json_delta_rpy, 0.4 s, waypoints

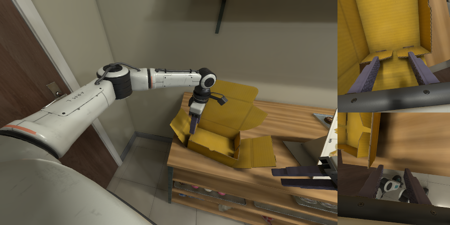R 474 -250 892, 0 61 -79, 3 -79 -61, 50. L 557 105 906, 1 0 -100, -100 1 -1, 69. Base. Head 28 41. Camera 143 39 1342, 67 35 -66, 47 -89 0

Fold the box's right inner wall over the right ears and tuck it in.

{"right": {"position": {"x": 85.0, "y": 4.5, "z": -17.3}, "rotation": {"roll": 8.9, "pitch": 1.8, "yaw": -1.9}, "grip": 0.25}, "left": {"position": {"x": 0.5, "y": 0.6, "z": -5.1}, "rotation": {"roll": 0.1, "pitch": 0.4, "yaw": 0.0}}}
